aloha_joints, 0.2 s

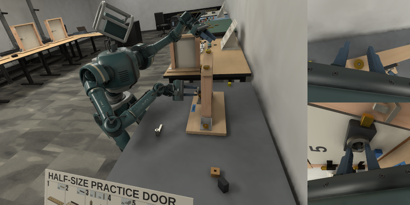R joints 54 25 -66 113 17 -44 108, 510 79 914, 67 69 -26, 16 -48 -86, 28. L joints 125 68 -91 110 80 -72 40, 523 304 1145, 82 -8 -57, -10 -100 1, 39. Torso joints 277. Base. Camera 917 -766 1378, -57 67 -48, 80 58 -14
[2.188, 1.189, -1.584, 1.926, 1.394, -1.249, 0.701, 0.36, 0.940, 0.433, -1.161, 1.971, 0.290, -0.777, 1.881, 0.25, 0.277, 0.000, 0.000, 0.000]

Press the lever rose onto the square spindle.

[2.186, 1.179, -1.582, 1.936, 1.404, -1.259, 0.699, 0.39, 0.930, 0.439, -1.156, 1.989, 0.281, -0.787, 1.884, 0.25, 0.277, 0.000, 0.000, 0.000]
